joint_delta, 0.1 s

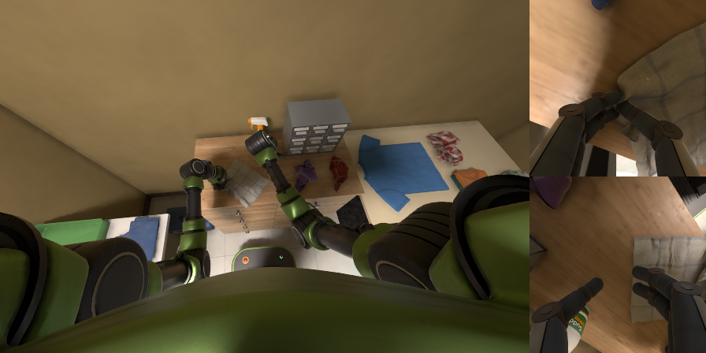R joints -27 14 96 -35 -90 -123, 552 -55 278, 0 0 -100, -80 60 0, 36, tips 0 -27 145, 12 26 146, -12 26 146. L joints 4 -2 101 37 -84 112, 483 183 192, 0 0 -100, 42 -91 0, 0, tips 0 7 145, 12 -5 147, -12 -4 147. Torso joints 728. Base. Camera 97 -4 1015, 45 -4 -89, -8 -100 0

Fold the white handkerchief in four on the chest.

R485481528495483506501t500500500i500500500m500500500 L505498496499506501500t500479488i500516492m500517492 B500500500
